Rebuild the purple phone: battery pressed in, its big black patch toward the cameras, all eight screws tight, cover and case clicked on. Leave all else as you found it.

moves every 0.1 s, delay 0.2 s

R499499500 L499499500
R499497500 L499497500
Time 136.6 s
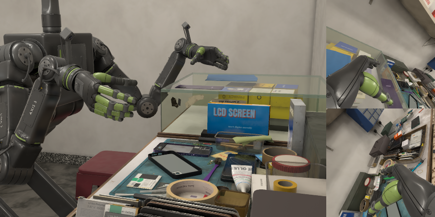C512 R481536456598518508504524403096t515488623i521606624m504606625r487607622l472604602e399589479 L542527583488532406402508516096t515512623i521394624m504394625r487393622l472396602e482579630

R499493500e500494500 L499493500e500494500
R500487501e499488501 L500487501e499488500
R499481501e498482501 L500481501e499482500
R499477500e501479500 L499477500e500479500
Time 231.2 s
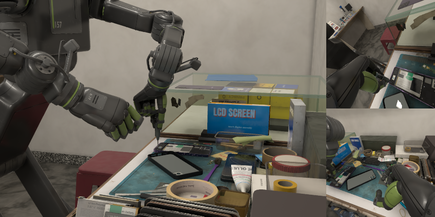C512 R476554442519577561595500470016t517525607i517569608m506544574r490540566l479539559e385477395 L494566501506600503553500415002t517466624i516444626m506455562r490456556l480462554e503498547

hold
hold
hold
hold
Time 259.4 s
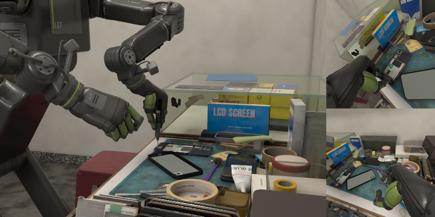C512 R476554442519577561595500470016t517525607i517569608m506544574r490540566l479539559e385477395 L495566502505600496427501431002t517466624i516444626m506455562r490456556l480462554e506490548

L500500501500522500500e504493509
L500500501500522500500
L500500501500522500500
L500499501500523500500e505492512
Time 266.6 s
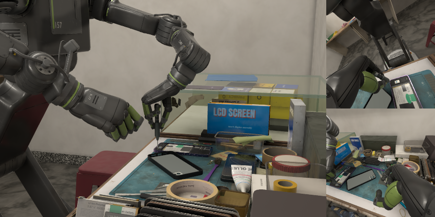C512 R476554442519577561595500470016t517525607i517569608m506544574r490540566l479539559e385477395 L494566500499600507598502481002t517466624i516444626m506455562r490456556l480462554e507501559

L499501502500522500500
L500501502500523500500
L500501503500523500500
L500501503500523500500
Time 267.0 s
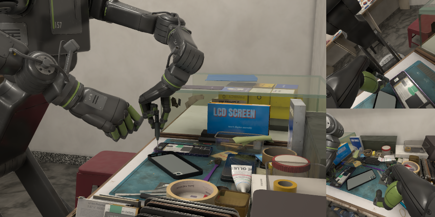C512 R476554442519577561595500470016t517525607i517569608m506544574r490540566l479539559e385477395 L494566501502600507587502450002t517466624i516444626m506455562r490456556l480462554e505499552

L499501502500522500500
L499501502500520500500
L499501502500516500500e496504493
L500500502500509500500
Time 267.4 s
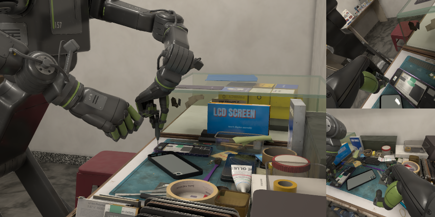C512 R476554442519577561595500470016t517525607i517569608m506544574r490540566l479539559e385477395 L494566501503600506570502428002t517466624i516444626m506455562r490456556l480462554e504498549

hold
L500501501500501500500
L499501501
hold
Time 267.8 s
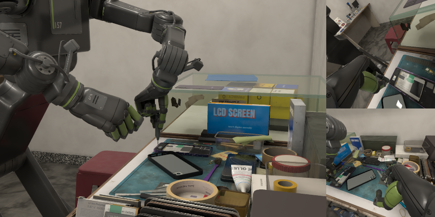C512 R476554442519577561595500470016t517525607i517569608m506544574r490540566l479539559e385478395 L495566501504600505561502421002t517466624i516444626m506455562r490456556l480462554e503498547

hold
hold
hold
hold
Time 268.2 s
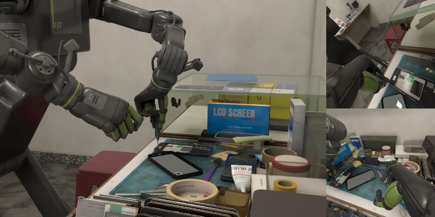C512 R476554442519577561595500470016t517525607i517569608m506544574r490540566l479539559e385478395 L494566501504600505561502421002t517466624i516444626m506455562r490456556l480462554e503498547

hold
hold
hold
hold
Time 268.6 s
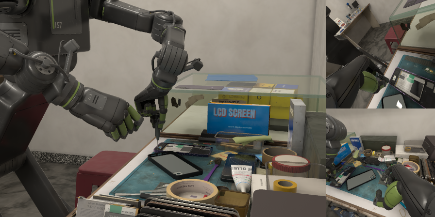C512 R476554442519577561595500470016t517525607i517569608m506544574r490540566l479539559e385478395 L494566501504600505561502421002t517466624i516444626m506455562r490456556l480462554e503498547

L500501501500507499500
L500501502500513499500
L499501502500518500500
L499501502500521500500e496504495
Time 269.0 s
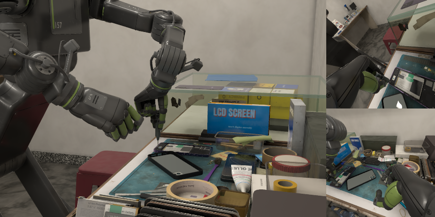C512 R476554442519577561595500470016t517525607i517569608m506544574r490540566l479539559e385478395 L495566501505600505555502417002t517466624i516444626m506455562r490456556l480462554e503498547

L499500502500523500500e496508497
L499501502500523500500
L499501502500522500500e498502497
L500500502500522500500e498505499
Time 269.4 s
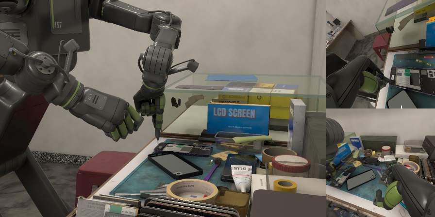C512 R476554442519577561595500470016t517525607i517569608m506544574r490540566l479539559e385477395 L495566502506600503524502403002t517466624i516444626m506455562r490456556l480462554e502499545

L500501502500523500500
L500501502500523500500e500500500
L500500501500523500500e500503502
L499500501500522500500
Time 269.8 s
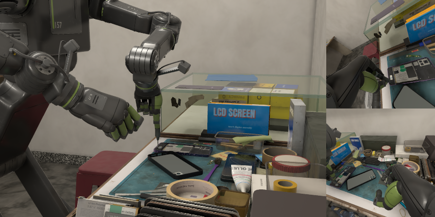C512 R476554442519577561595500470016t517525607i517569608m506544574r490540566l479539559e385477395 L495566502507600501495502400002t517466624i516444626m506455562r490456556l480462554e502499545

L499501502500522500500e501501503
L500500502500522500500
L500500502500520500500
L500500501500517500500
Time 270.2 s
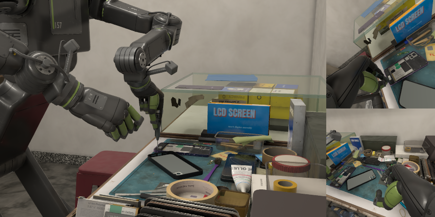C512 R476554442519577561595500470016t517525607i517569608m506544574r490540566l479539559e385478395 L495566502507600499460502408002t517466624i516444626m506455562r490456556l480462554e503499547

L500500501500510500500
hold
hold
hold
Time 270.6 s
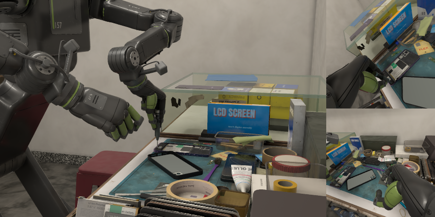C512 R476554442519577561595500470016t517525607i517569608m506544574r490540566l479539559e385478395 L495566502506600498446502416002t517466624i516444626m506455562r490456556l480462554e504497548

hold
hold
hold
hold
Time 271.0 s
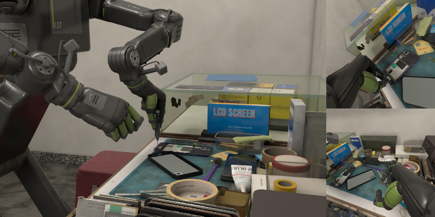C512 R476554442519577561595500470016t517525607i517569608m506544574r490540566l479539559e385478395 L495566502506600498446502416002t517466624i516444626m506455562r490456556l480462554e504497548

hold
hold
L500500502500505500500
L500500502500511500500e503487499
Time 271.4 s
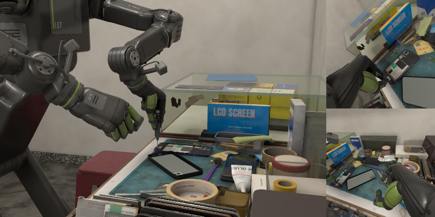C512 R476554442519577561595500470016t517525607i517569608m506544574r490540566l479539559e385478395 L495566502506600498446502416002t517466624i516444626m506455562r490456556l480462554e504497548

L500500502500516500500
L500500501500518500500e503483498
L501500501500518500500
L500500501500519500500
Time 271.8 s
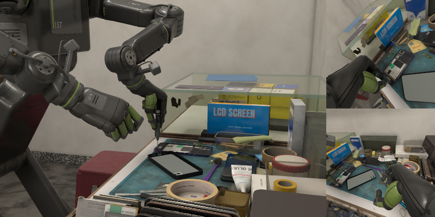C512 R476554442519577561595500470016t517525607i517569608m506544574r490540566l479539559e385477395 L495566502506600497432502427002t517466624i516444626m506455562r490456556l480462554e505493548

L500500502500519500500
L500500502500518500500
L500500501500516500500e503497507
L500500501500513500500
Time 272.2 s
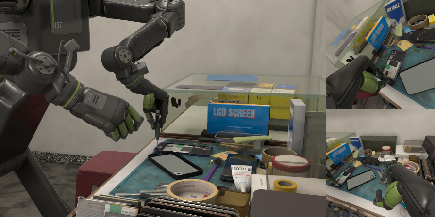C512 R476554442519577561595500470016t517525607i517569608m506544574r490540566l479539559e385477395 L495566502505600496415502448002t517466624i516444626m506455562r490456556l480462554e507488549

L500500501499508500500
hold
L500500501500500500500
hold
